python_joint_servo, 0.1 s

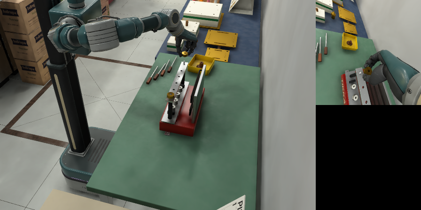R joints 118 33 -110 104 -83 46 -158, 540 29 239, 2 -1 -100, 66 75 0, 20, tips 14 26 124, 24 59 125, 5 64 125, -10 42 56, -22 42 51. Torso joints 643. Base. Camera 733 -1131 918, -20 74 -65, 96 27 1
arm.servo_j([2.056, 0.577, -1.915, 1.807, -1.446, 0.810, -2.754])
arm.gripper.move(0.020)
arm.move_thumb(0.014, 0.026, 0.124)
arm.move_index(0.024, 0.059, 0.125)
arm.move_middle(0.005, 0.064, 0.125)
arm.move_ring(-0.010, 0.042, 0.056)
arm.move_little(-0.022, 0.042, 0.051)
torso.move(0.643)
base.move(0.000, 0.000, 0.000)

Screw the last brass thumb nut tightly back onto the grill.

arm.servo_j([2.051, 0.577, -1.921, 1.814, -1.463, 0.799, -2.741])
arm.gripper.move(0.006)
arm.move_thumb(0.016, 0.044, 0.119)
arm.move_index(0.022, 0.050, 0.123)
arm.move_middle(0.005, 0.055, 0.121)
arm.move_ring(-0.011, 0.042, 0.057)
arm.move_little(-0.021, 0.042, 0.051)
